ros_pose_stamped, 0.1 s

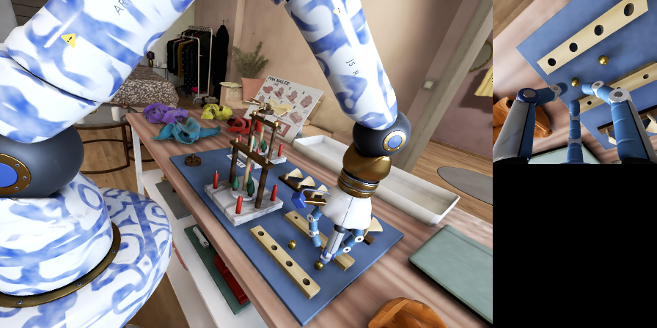R 480 -178 71, -1 1 -100, 86 50 0, 27, tips 0 -22 146, 19 11 146, -18 10 146. Base. Camera 129 -324 408, 54 70 -47, 82 -55 14
pose: {position: {x: 0.4802, y: -0.1782, z: 0.0707}, orientation: {x: -0.499, y: -0.867, z: -0.003, w: 0.006}}
gripper: {position: 0.0271}
thumb: {thumb_x: 0.0000, thumb_y: -0.0219, thumb_z: 0.1464}
index: {index_x: 0.0187, index_y: 0.0108, index_z: 0.1462}
middle: {middle_x: -0.0184, middle_y: 0.0104, middle_z: 0.1463}
base: {forward: 0.0000, left: 0.0000, turn_left: 0.000}

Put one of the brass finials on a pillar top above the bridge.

pose: {position: {x: 0.4819, y: -0.1779, z: 0.0677}, orientation: {x: -0.499, y: -0.867, z: -0.002, w: 0.002}}
gripper: {position: 0.0281}
thumb: {thumb_x: 0.0000, thumb_y: -0.0226, thumb_z: 0.1460}
index: {index_x: 0.0195, index_y: 0.0116, index_z: 0.1460}
middle: {middle_x: -0.0194, middle_y: 0.0107, middle_z: 0.1461}
